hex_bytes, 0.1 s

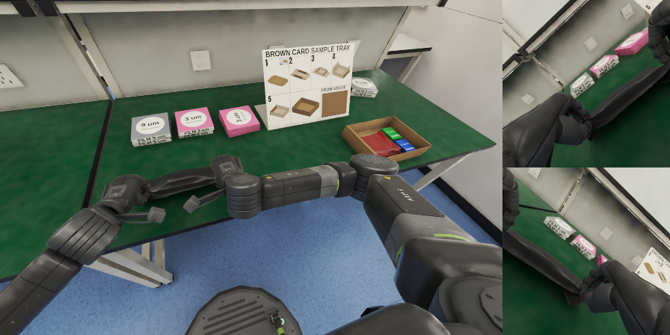R -73 475 333, -12 95 30, -35 -33 88, 0, tips 16 47 122, 22 59 126, 4 54 124, -13 52 122, -27 54 109. L -276 475 265, -7 95 32, 20 32 -92, 0, tips 17 -50 120, 20 -62 126, 4 -56 124, -12 -54 121, -28 -55 109. Base. Head -17 43. Camera 535, 4 78 62, 100 -5 0

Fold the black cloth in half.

7FC7BD8227C47FD800FFF80080080080080080080080080080080080080080080080784381D839801801FFF800800800800800800800800800800800800800800800800800800800800
